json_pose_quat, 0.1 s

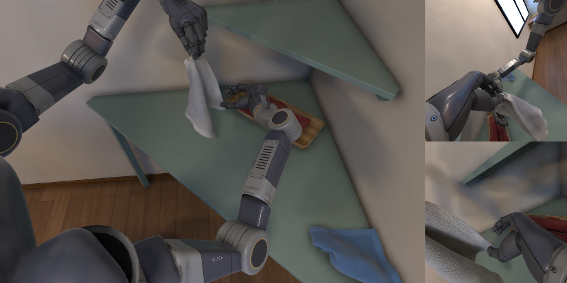R 611 18 194, -31 85 -42, 94 34 0, 35, tips 15 22 124, 24 72 125, 6 73 125, -10 40 66, -22 39 59. L 547 74 372, -4 -34 -94, 12 93 -34, 0, tips 20 -43 124, 24 -61 124, 5 -51 126, -10 -43 56, -22 -42 51. Base. Camera 158 -360 776, 42 42 -81, 66 -75 -5
{"right": {"position": [0.611, 0.018, 0.194], "rotation": [0.441, -0.482, -0.691, -0.309], "gripper": 0.035, "thumb": [0.015, 0.022, 0.124], "index": [0.024, 0.072, 0.125], "middle": [0.006, 0.073, 0.125], "ring": [-0.010, 0.040, 0.066], "little": [-0.022, 0.039, 0.059]}, "left": {"position": [0.547, 0.074, 0.372], "rotation": [0.010, -0.063, -0.983, 0.173], "gripper": 0.000, "thumb": [0.020, -0.043, 0.124], "index": [0.024, -0.061, 0.124], "middle": [0.005, -0.051, 0.126], "ring": [-0.010, -0.043, 0.056], "little": [-0.022, -0.042, 0.051]}, "base": [0.000, 0.000, 0.000]}

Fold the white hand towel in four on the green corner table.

{"right": {"position": [0.602, 0.033, 0.182], "rotation": [0.441, -0.483, -0.690, -0.309], "gripper": 0.036, "thumb": [0.015, 0.021, 0.124], "index": [0.024, 0.072, 0.126], "little": [-0.021, 0.039, 0.059]}, "left": {"position": [0.548, 0.074, 0.372], "thumb": [0.017, -0.063, 0.115], "index": [0.023, -0.054, 0.122], "middle": [0.005, -0.041, 0.120], "little": [-0.021, -0.042, 0.051]}}
